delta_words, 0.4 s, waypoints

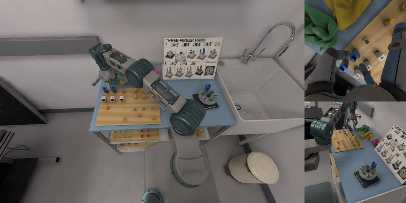R -275 639 554, 0 100 0, 3 0 -100, 39, tips 0 -29 157, 124 0 138, 0 29 157, -124 0 138. Base. Head -2 57. Camera 731, 0 83 55, 100 0 0

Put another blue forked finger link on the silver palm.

R down 4 tipaway 0 open 1t500500500i499500501m500500500r500500500 B500500500 E499499
